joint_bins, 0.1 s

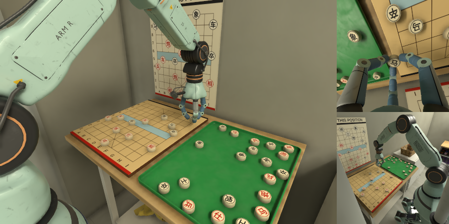R joints 10 33 89 2 48 -43, 521 -100 64, 0 0 -100, 85 53 0, 26, tips 0 -18 147, 21 12 146, -17 10 147. Torso joints 189. Base. Camera -104 -380 413, 76 49 -43, 52 -85 -4

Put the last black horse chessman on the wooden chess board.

123 129 126 127 130 157 19 128 128 128 128 128 128 128 128 128 128 128 128 128
